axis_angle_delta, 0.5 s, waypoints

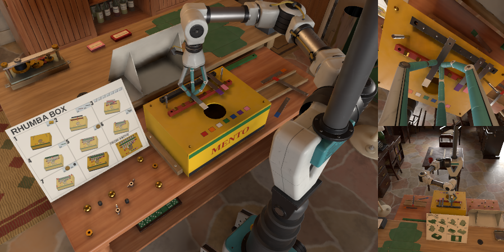R 535 -51 946, 0 0 -100, -8 -100 0, 7, tips 0 -18 199, 4 4 199, -4 4 200. Base. Camera -116 549 1759, 49 -44 -76, -66 -75 0

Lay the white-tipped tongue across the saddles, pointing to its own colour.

position: 0.0 0.0 -0.9; rotation: -0.59 -0.04 -0.80 0.3; gripper: 1.7; thumb: 0.0 1.8 -0.6; index: -2.1 -1.4 -1.1; middle: 2.4 -1.5 -1.3
